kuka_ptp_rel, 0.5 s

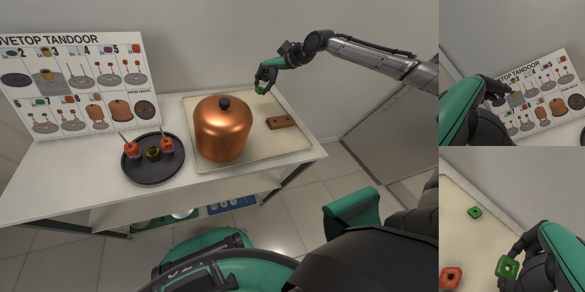R joints 102 77 -95 92 95 -49 8, 574 -379 113, -2 16 -99, 99 15 0, 16, tips 15 24 124, 16 66 125, 6 44 66, -9 40 59, -21 40 53. L joints 105 104 -52 139 96 -65 45, 395 271 365, 34 -25 -91, -94 0 -35, 96, tips 15 12 123, 21 -106 124, 4 -106 125, -13 -107 122, -28 -104 102. Torso joints 206. Base. Camera 147 -28 444, 53 -24 -81, -34 -94 6

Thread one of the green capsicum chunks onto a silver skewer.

R: PTP_REL {A1 5.63, A2 -13.75, A3 -3.21, A4 3.17, A5 -13.34, A6 -3.17, A7 27.00}
R: GRIP(1.7)
R: SET_middle({middle_x 0.1, middle_y 1.0, middle_z -3.0})
R: SET_ring({ring_x -0.5, ring_y 1.6, ring_z -1.9})
R: SET_little({little_x -0.4, little_y 1.1, little_z -1.7})
L: PTP_REL {A1 -0.15, A2 0.36, A3 -0.36, A4 0.31, A5 -0.14, A6 0.43, A7 -0.02}
SET_torso({t1 2.1})
